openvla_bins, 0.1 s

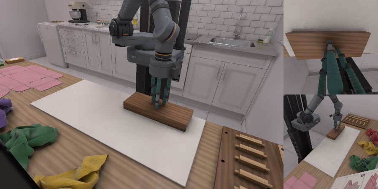R 74 34 686, -4 86 51, -97 9 -22, 43. Camera 437, 4 -86 -50

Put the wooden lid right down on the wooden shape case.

128 126 127 128 128 128 85
